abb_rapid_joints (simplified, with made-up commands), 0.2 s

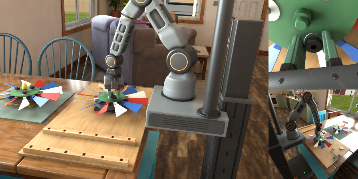R joints 15 30 130 0 19 -126, 384 -87 853, 0 0 -100, -93 -36 0, 32. Torso joints 530. Base. Camera 78 1111 1353, 15 -92 -35, -98 -18 4
MoveAbsJ [15.1,30.2,130.4,0.4,19.2,-126.3], v10, fine, tool0;
g_MoveTo 31.6;
Set_torso [530.0];
Set_base [0.0,0.0,0.0];

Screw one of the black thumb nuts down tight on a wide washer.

MoveAbsJ [14.8,30.2,130.5,-1.0,19.0,-145.8], v30, fine, tool0;
